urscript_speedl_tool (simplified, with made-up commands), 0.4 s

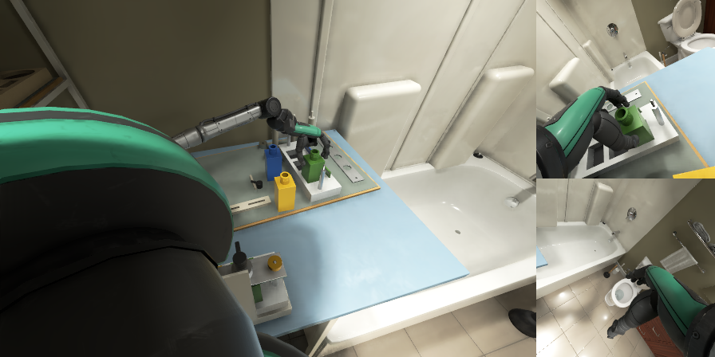R 584 46 -138, 0 100 0, 76 0 65, 96, tips 15 -12 123, 21 106 124, 4 106 125, -13 107 122, -28 104 102. L 135 430 548, 22 97 -13, -93 17 -33, 59, tips 15 -9 124, 24 -84 125, 6 -84 125, -10 -41 62, -22 -40 56. Base. Head 50 42. Camera 558, -2 69 73, 100 2 0

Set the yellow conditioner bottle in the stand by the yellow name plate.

right: speedl(in_tool([0.000, 0.000, 0.000, 0.00, 0.00, 0.00]), a=5)
right: rq_move(0)
right: set_thumb([0.000, 0.000, 0.000])
right: set_index([0.000, 0.000, 0.000])
right: set_middle([0.000, 0.000, 0.000])
right: set_ring([0.000, 0.000, 0.000])
right: set_little([0.000, 0.000, 0.000])
left: speedl(in_tool([0.060, 0.058, -0.129, -0.14, 0.17, 0.05]), a=5)
left: rq_move(86)
left: set_thumb([-0.002, 0.005, 0.000])
left: set_index([0.000, -0.006, 0.000])
left: set_middle([0.000, -0.005, 0.000])
left: set_ring([0.000, 0.001, 0.006])
left: set_little([0.000, -0.001, 0.008])
set_base([0.000, 0.000, 0.000])
set_head([0.00, 0.00])
